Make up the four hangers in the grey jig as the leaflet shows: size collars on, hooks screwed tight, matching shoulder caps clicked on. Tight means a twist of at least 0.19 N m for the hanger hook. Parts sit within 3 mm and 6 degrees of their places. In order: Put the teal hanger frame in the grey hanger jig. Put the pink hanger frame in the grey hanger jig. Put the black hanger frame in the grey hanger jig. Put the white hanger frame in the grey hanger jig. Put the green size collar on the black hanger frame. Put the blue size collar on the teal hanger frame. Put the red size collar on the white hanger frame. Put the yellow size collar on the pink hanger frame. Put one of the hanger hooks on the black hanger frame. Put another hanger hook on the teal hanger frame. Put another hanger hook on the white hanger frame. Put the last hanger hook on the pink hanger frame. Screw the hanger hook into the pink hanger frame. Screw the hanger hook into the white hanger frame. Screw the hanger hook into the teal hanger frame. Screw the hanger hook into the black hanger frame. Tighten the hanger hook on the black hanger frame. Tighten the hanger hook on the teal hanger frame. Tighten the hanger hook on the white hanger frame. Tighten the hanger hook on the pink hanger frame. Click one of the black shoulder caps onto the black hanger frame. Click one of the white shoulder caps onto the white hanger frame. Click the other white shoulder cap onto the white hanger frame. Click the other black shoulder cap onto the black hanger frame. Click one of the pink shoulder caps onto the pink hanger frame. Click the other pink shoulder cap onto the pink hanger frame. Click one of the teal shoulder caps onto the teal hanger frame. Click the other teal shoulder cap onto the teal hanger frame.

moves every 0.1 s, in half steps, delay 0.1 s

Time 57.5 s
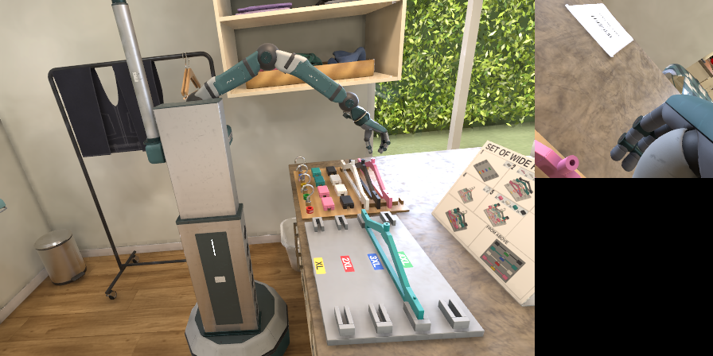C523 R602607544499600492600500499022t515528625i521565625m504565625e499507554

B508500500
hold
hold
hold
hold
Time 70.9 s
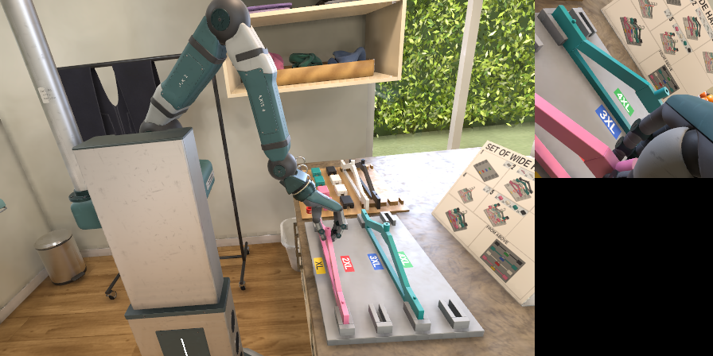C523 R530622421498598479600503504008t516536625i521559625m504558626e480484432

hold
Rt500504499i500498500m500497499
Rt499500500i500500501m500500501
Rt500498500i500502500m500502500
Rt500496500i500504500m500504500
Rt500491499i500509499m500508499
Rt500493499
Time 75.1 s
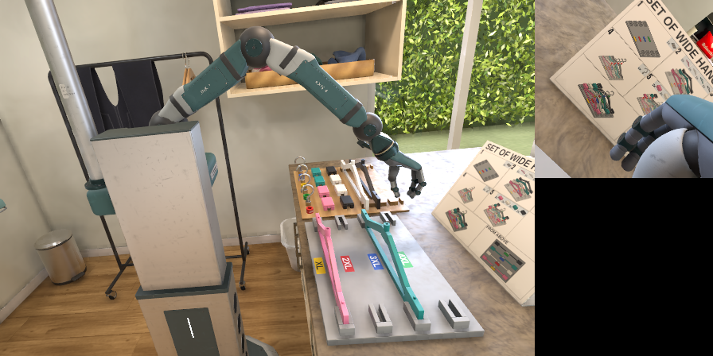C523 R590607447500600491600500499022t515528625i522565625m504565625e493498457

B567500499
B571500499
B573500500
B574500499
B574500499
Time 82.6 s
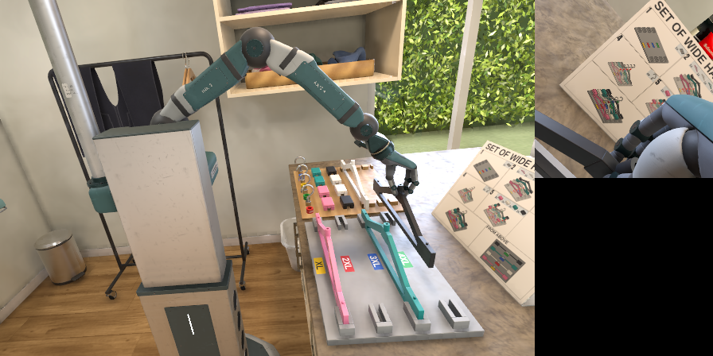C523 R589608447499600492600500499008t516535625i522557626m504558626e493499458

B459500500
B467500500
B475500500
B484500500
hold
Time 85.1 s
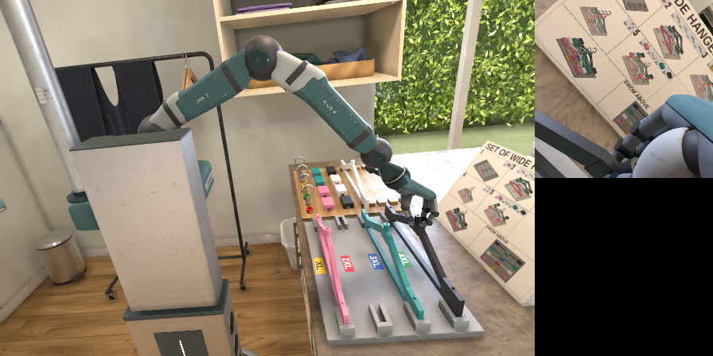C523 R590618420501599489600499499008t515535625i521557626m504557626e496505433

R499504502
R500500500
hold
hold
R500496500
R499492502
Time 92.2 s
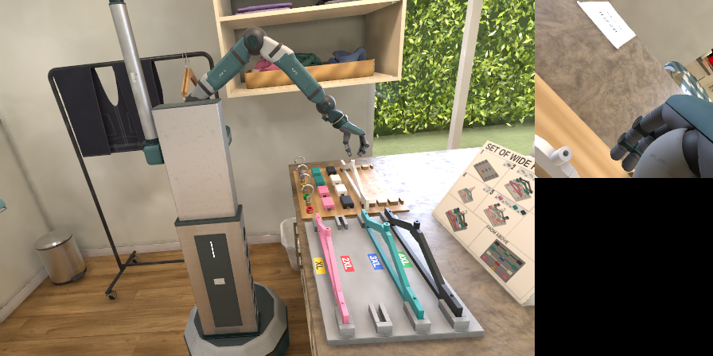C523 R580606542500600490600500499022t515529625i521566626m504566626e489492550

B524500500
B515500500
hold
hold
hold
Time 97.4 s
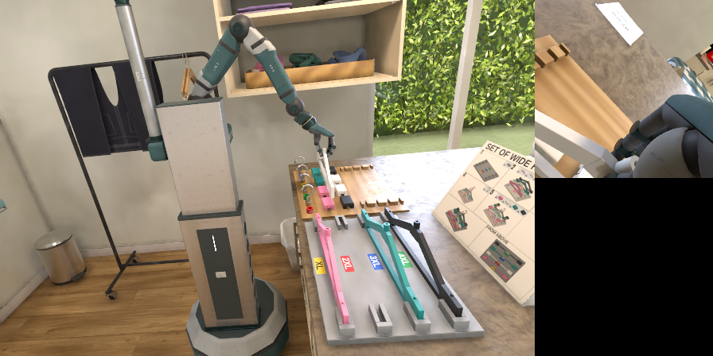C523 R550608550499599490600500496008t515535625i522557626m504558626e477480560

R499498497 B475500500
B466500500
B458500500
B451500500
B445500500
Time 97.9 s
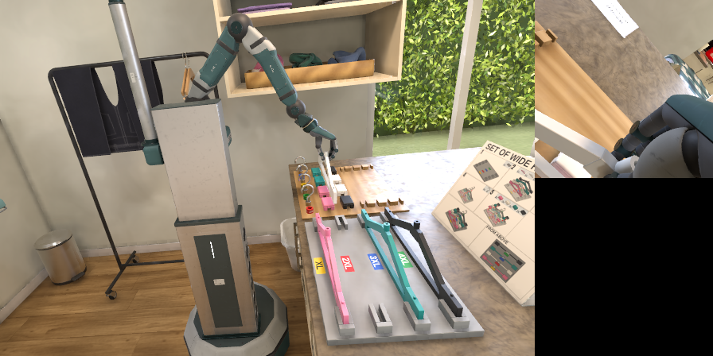C523 R550608536499599490600500496008t515535625i522557626m504558626e477480546

B439500500
B434500500
B430500500
B427500500
B426500500
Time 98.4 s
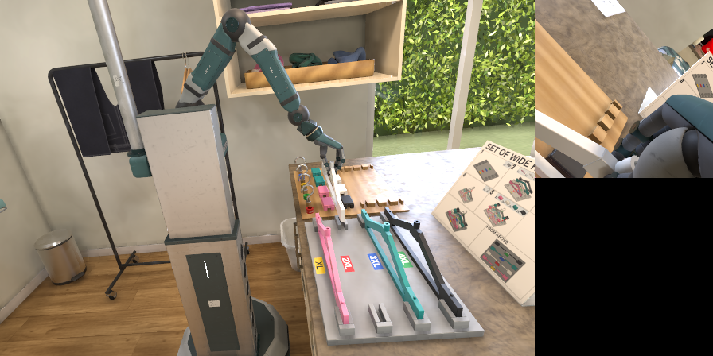C523 R550608504499599490600500496008t515535625i522557626m504558626e476480515

B426500500
B426500500
B428500500
B430500500
B434500500
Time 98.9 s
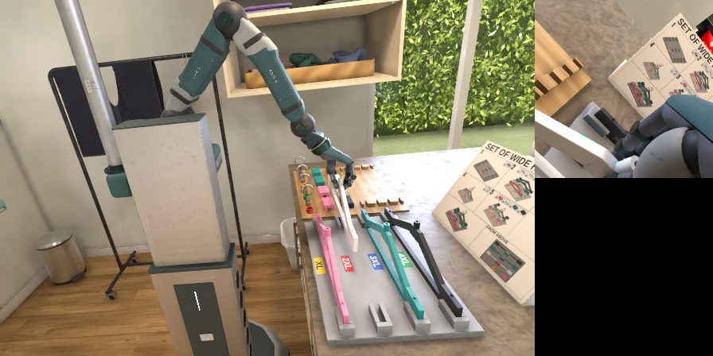C523 R549608466499600490600500496008t515535625i522557626m504558626e476480477

B440500500
B446500500
B452500500
Rt502509498i499494498m500496498 B458500500
B467500500
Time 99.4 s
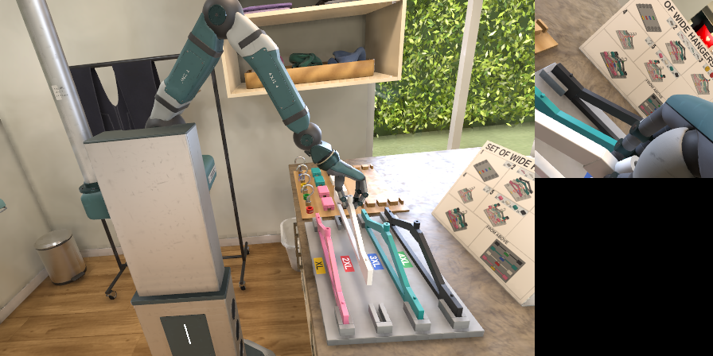C523 R549608436499600490600500496008t515535625i522557626m504558626e475480446

B475500500
B484500500
hold
hold
hold
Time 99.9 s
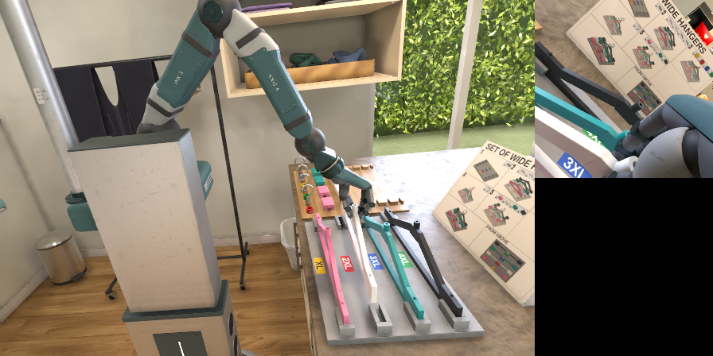C523 R549608424499600490600500496008t516535625i521557626m504557626e475480435

hold
hold
R500500496497498501500
R500500496496494500500
R503504490491492500500
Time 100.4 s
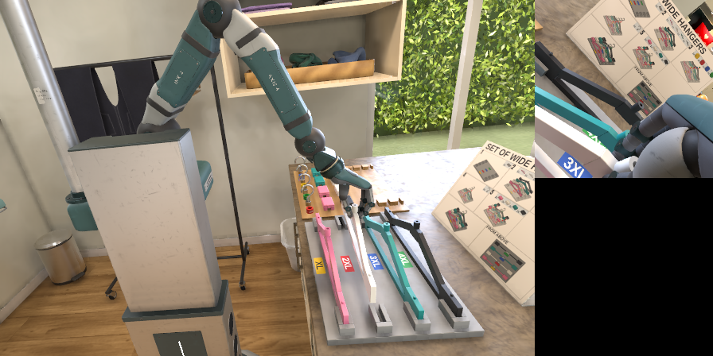C523 R549608424499599490600500497008t516535625i521557626m504557626e475480435

R503508486490490502500
R501510489493492501500t500510497
R500510496
hold
R500502500
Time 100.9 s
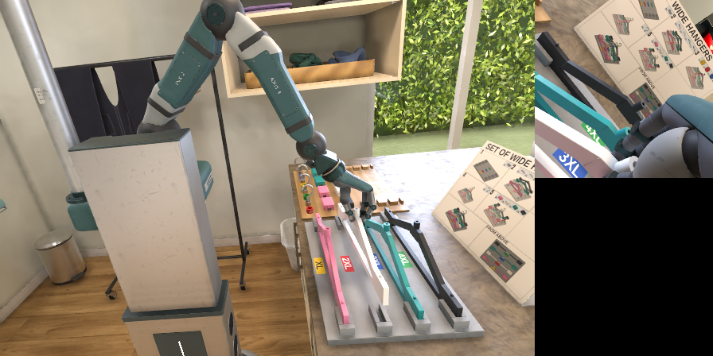C523 R549610422500599484600501503008t516535625i521557626m504557626e477481434

hold
hold
hold
R499504497
R499510497
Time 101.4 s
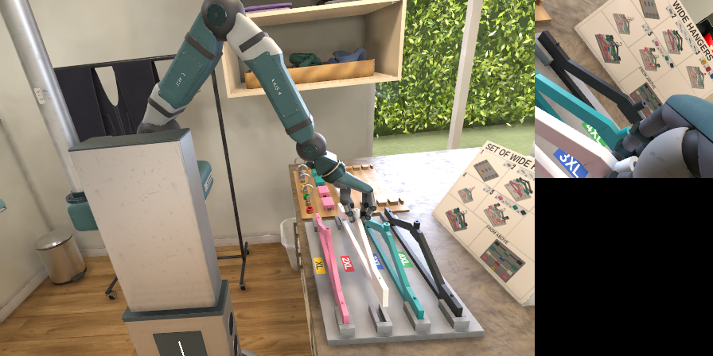C523 R550610422500599484600501503008t516535625i521557626m504557626e477481434

R499514497
R501516498
R500514500
R498514504
R498516504
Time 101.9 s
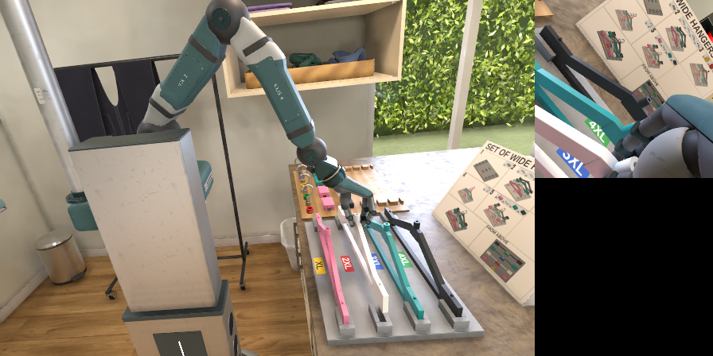C523 R550614421500599484600501503008t516535625i521557626m504557626e480484433

R499520502
R501518498
R501514498
R500506500
hold
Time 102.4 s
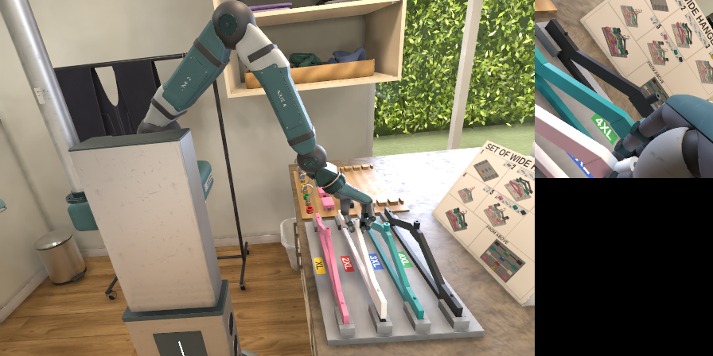C523 R550618422500599484600501503008t516535625i521557626m504557626e482487433

hold
hold
R501504498
R499508497
R498512495
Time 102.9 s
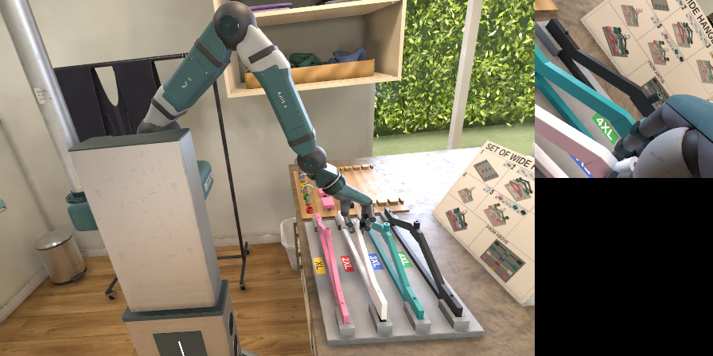C523 R550619422500599484600501503008t516535625i521557626m504557626e483487433

R498514495
R500512496498500499500
R500510496
hold
hold
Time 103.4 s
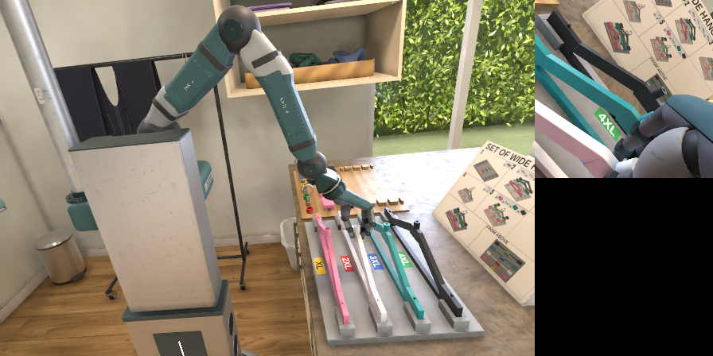C523 R550622420500599483600500503008t516535625i521557626m504557626e485489432

Rt499509497m500497499
hold
Rt499507498i500495498m500498499
Rt500503499i500498499m500499499
Rt500499500i500501500m500501500
Rt500497500i500503500m500503500
Rt500495500i500505500m500505500
Rt500493500i500509500m500508500
Rt500495500i500506500m500505500
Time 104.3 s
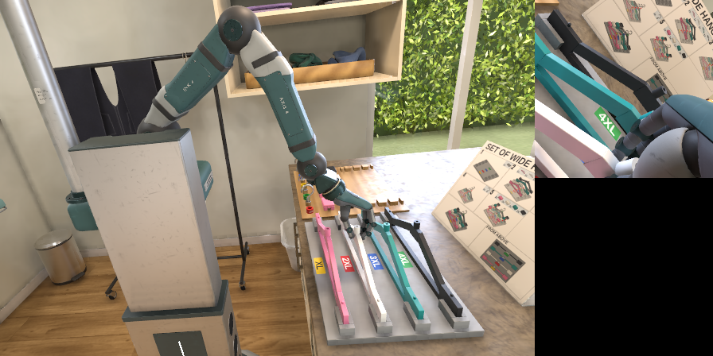C523 R549622420500599483600500503013t515532625i521560626m504560626e485489432

Rt500498500i500503500
hold
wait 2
R500490500
R500478500
R500464500
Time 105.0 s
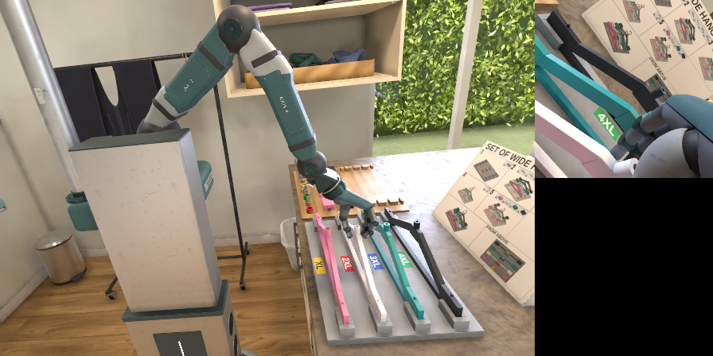C523 R549621420500599483600500503023t515528625i521566626m504565626e485489432

R500454500
R500446500
R500444500
R498452499
R498468499
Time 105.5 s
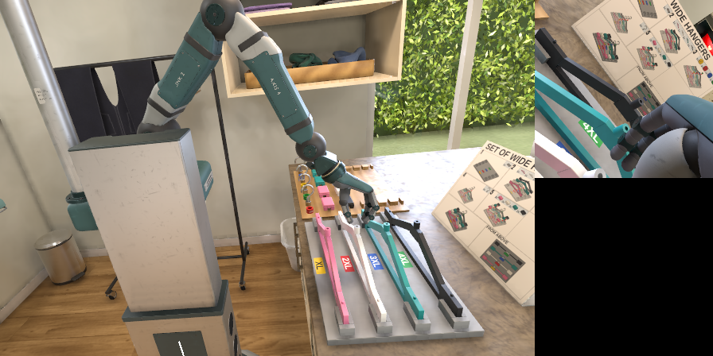C523 R549608420501599483600500503023t515528625i521566626m504565626e477481433

R500484500
hold
hold
hold
B501500499
B509500490
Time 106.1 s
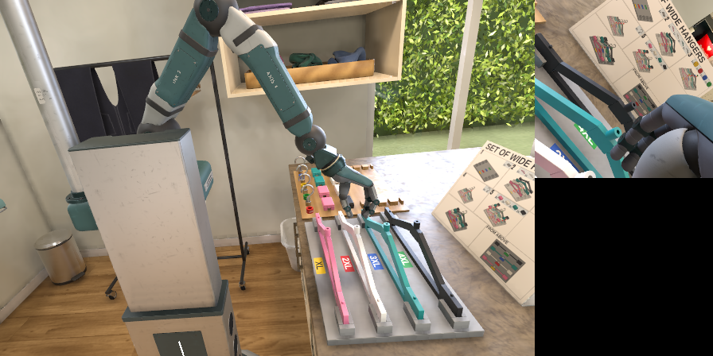C523 R549605420500599483600500503023t515528625i521566626m504565626e474479434

B523499474
R501500503500502500500 B538498455
B550497442
R501500503 B556497437
R499500497 B556497437
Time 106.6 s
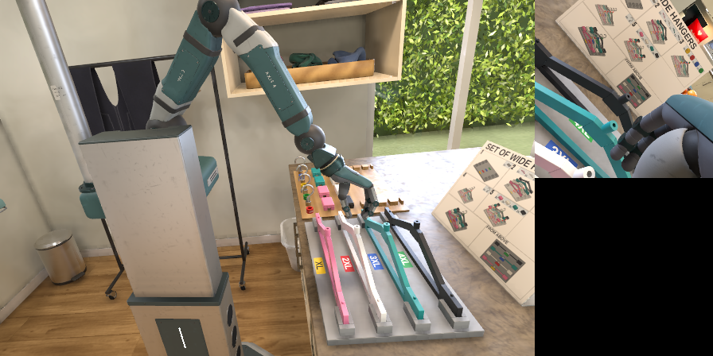C523 R548605420498599483600500491023t515528625i521566626m504565626e475479442

B548498445
B536498458
B520499477
R499500497
R501500498
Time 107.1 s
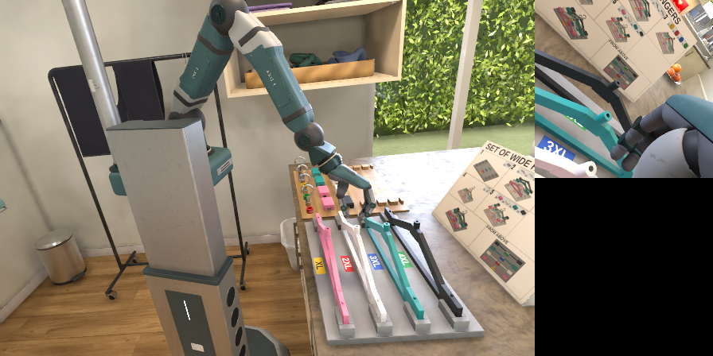C523 R547605420495599484596500474023t515528625i521566626m504565626e478479454

hold
R501500503
hold
hold
R500500500500500500500t500501500i500499500
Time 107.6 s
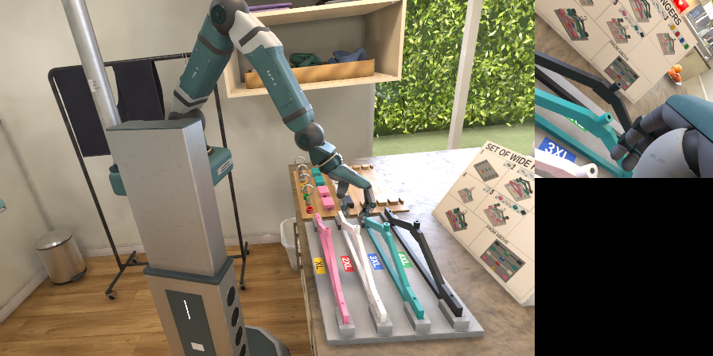C523 R547605420496599484597500474023t515528625i521566626m504565626e478479454

R498500512500498500500t500493500i500507500m500508500
R495502527
R489504551503494499500t500493499
R485508576503490499500
R483510602505486498500
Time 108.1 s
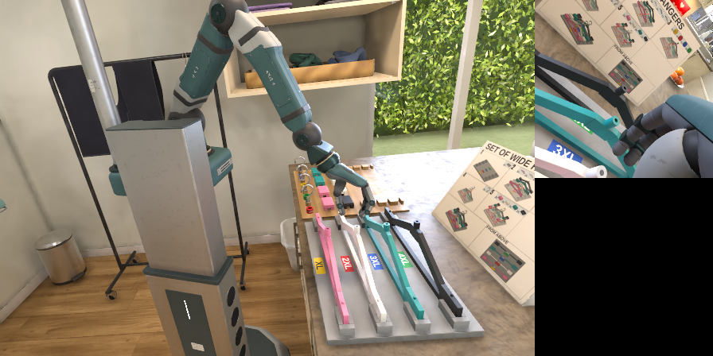C523 R546606425496599485597500476036t515522625i521572626m504573626e478478456

R481510619505484498500
R478510628505480498500
R476510632507478499500
R476512632507476499500
R477514635506476501500
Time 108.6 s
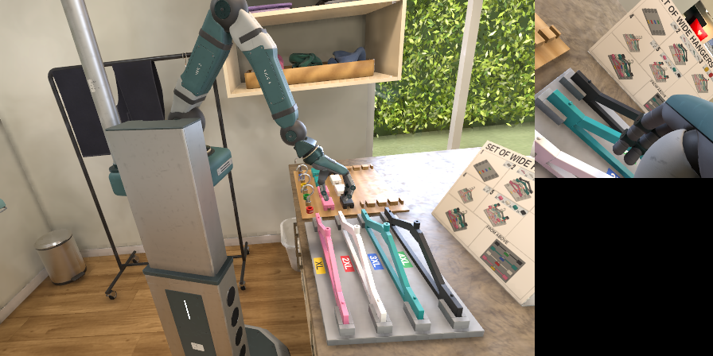C523 R540609457500599489600499494038t515520624i521573626m504573626e478475470

R477512635506474501500
R479512636506474501500
R478512637506472501500
R478512637508472502500
R476512636508472502500
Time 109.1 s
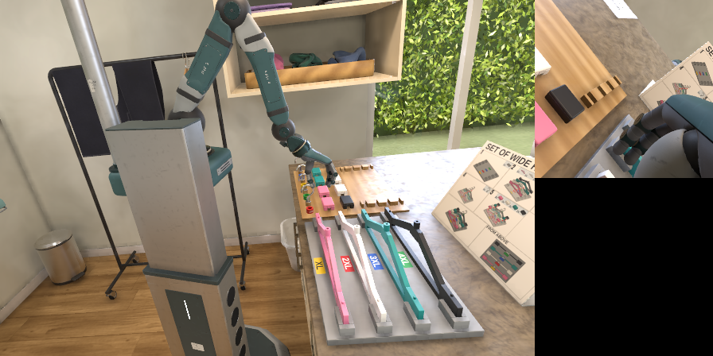C523 R534612486501600493599500515038t515520624i521573626m504573626e479475481

R476512636508472502500
R476516632506472501500
R477524626506474501500
R482542603505480503500
R486558578505486503500
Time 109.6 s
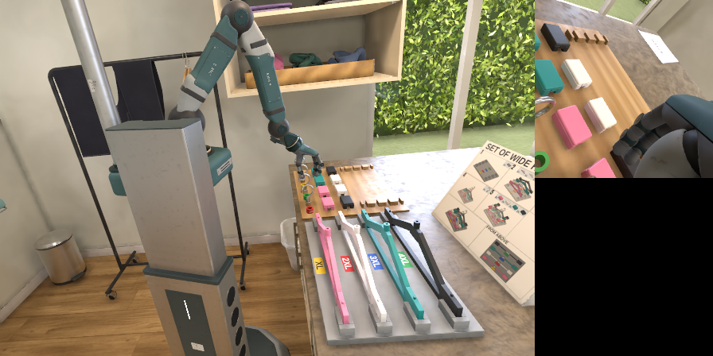C523 R528616518501600498592500538038t515520624i521573626m504573626e480478496

R490568549504492502500
R493566526
R496554512
R499536506501498498500
R499518502
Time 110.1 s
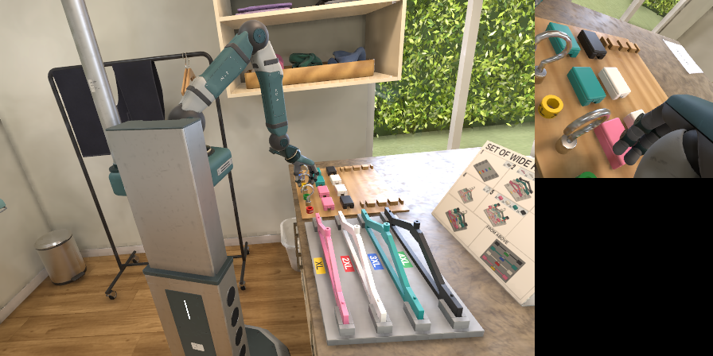C523 R526631529499600500590501544038t515520624i521573626m504573626e490491507

hold
hold
R500500500
R500502500
R500514500
R500528500
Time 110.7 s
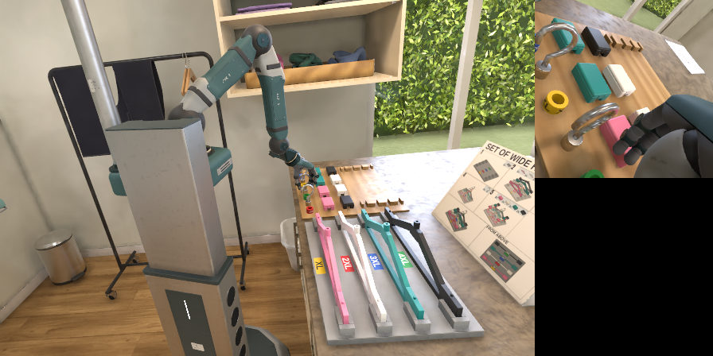C523 R526633530500600500589500545038t515520624i521573626m504573626e492493508

R500542500
R500548500
R500544500
R500534500
R500518500
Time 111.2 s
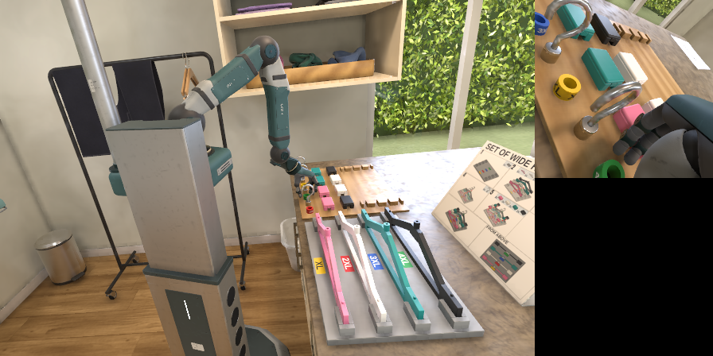C523 R526643530500600500589500545038t515520624i521573626m504573626e497503511

hold
hold
R498500499t500505500i500493499m500494499
hold
Ri500494500m500494500
Rt500504500i500496500m500495500
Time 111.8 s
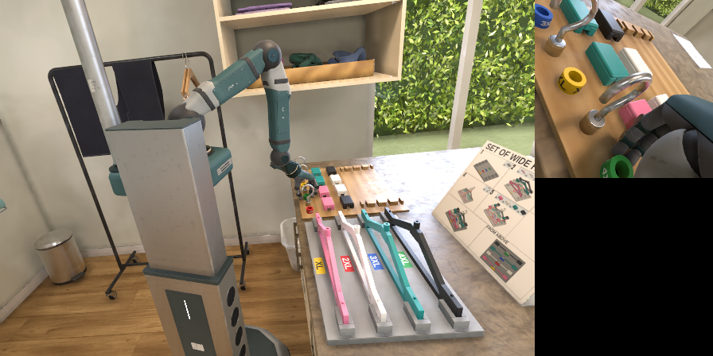C523 R526646530500600500589500545030t515523624i521568625m504569625e499505512

Ri500496500m500495500
Rt500503500i500495500m500495500
Rt500504500i500495500m500495500
Rt500499500i500495500m500501500
Rt500503499i500499499m500499499
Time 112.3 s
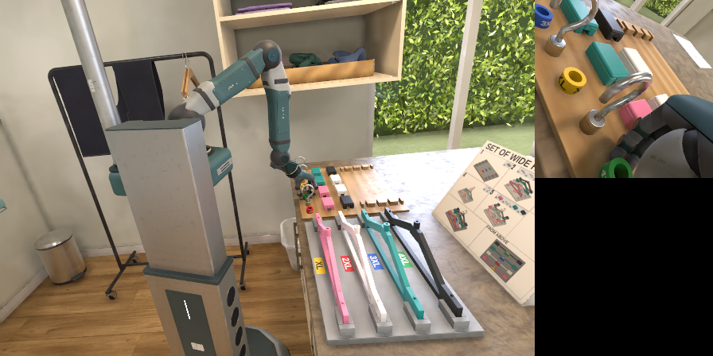C523 R526646530500600500589500545022t515526624i521562626m504563626e499505512

Rt500508498i499497498m500498498
R500498500
R500490500t500506499i500498499m500498499
R500478500
R500460500t500504499
